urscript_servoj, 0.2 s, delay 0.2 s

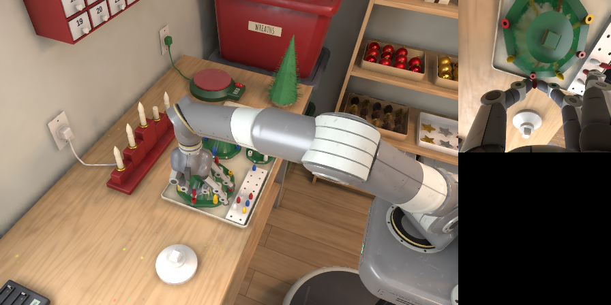R joints -44 49 -56 92 22 76 118, 647 70 80, -1 0 -100, -95 -30 1, 7, tips 0 -16 175, 30 107 171, 0 14 178, -30 96 176. Torso joints 743. Camera 322 626 896, 26 -65 -72, -92 -40 3
servoj([-0.7685, 0.8566, -0.9749, 1.5981, 0.3915, 1.3238, 2.0592])
rq_move(243)
set_thumb([0.000, -0.016, 0.175])
set_index([0.030, 0.107, 0.171])
set_middle([0.000, 0.014, 0.178])
set_ring([-0.030, 0.096, 0.176])
set_torso([0.743])

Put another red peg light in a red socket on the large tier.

servoj([-0.7638, 0.8605, -0.9715, 1.5947, 0.4024, 1.3136, 2.0575])
rq_move(255)
set_thumb([0.000, -0.010, 0.173])
set_index([0.030, 0.108, 0.170])
set_middle([0.000, 0.003, 0.173])
set_ring([-0.030, 0.095, 0.177])
